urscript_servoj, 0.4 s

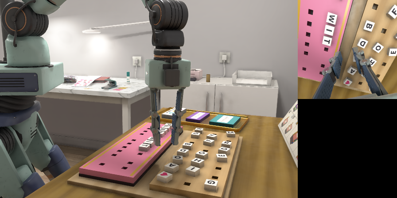R joints 13 48 -32 96 33 46 21, 451 -310 78, -1 0 -100, 99 14 -1, 31. Torso joints 391. Base. Camera 385 -993 307, 4 98 -20, 100 -4 0
servoj([0.2355, 0.8413, -0.5552, 1.6791, 0.5777, 0.7998, 0.3694])
rq_move(198)
set_torso([0.391])
set_base([0.000, 0.000, 0.0000])

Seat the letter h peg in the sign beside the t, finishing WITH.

servoj([0.3916, 0.9754, -0.3939, 1.3478, 0.4171, 0.9036, -0.1178])
